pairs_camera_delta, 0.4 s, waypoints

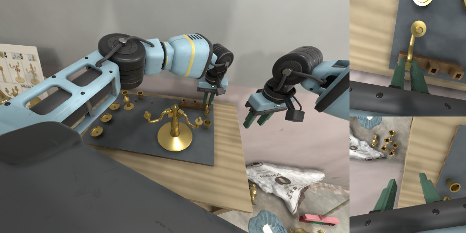R 273 22 456, 0 65 76, -97 17 -15, 45. L 150 -68 609, 0 63 78, -98 -13 11, 12. Base. Head 26 50. Camera 490, 0 -65 -76

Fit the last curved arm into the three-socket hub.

R: position x=+0 y=+0 z=+0 | L: position x=-2 y=-33 z=-44 rotation rx=-0.1 ry=-12.0 rz=-14.1 grip=-12 | base forward=+0 left=+0 turn_left=+0.0
